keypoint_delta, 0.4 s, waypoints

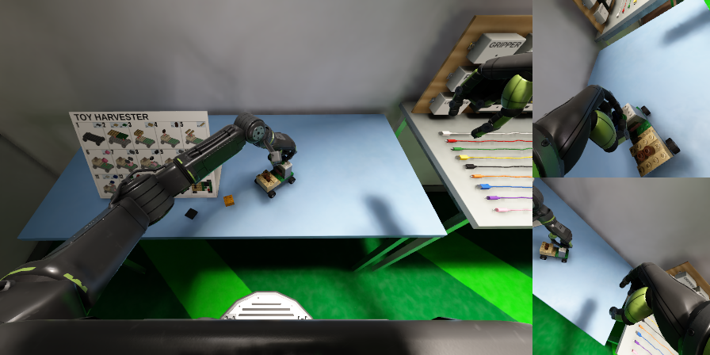R 357 246 305, 0 100 -1, -17 1 99, 27, tips 15 17 124, 15 76 125, 6 43 74, -10 41 66, -21 39 60. L 55 562 471, 1 100 3, -86 2 -52, 4, tips 17 -33 106, 18 -59 108, 6 -45 63, -10 -43 56, -22 -42 51. Base. Head 0 54. Camera 1419, 0 81 59, 100 0 0

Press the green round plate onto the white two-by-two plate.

R500500500500500496499500505t500500500i500500500m500500499r500500499l501500500 L500502500504500502496501498t501497499i501505497m500500501r500500500l501500500 B500500500
